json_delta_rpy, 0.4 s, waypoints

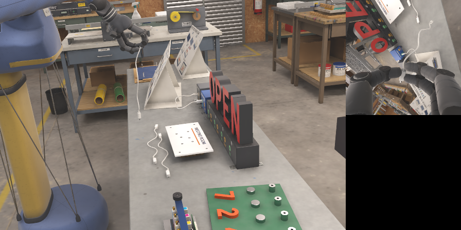R 603 -468 346, 59 13 -80, -70 57 -43, 4, tips 0 -15 158, 15 11 159, -15 12 160. Base. Camera 570 -2105 673, 8 93 -37, 99 -12 -8

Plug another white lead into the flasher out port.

{"arm": {"position": {"x": 5.5, "y": 27.3, "z": 0.6}, "rotation": {"roll": 22.4, "pitch": 12.1, "yaw": -24.7}, "grip": 0.00, "thumb": {"thumb_x": 0.0, "thumb_y": 12.7, "thumb_z": -8.5}, "index": {"index_x": 0.0, "index_y": -8.4, "index_z": -4.7}, "middle": {"middle_x": 0.0, "middle_y": -12.8, "middle_z": -6.5}}}
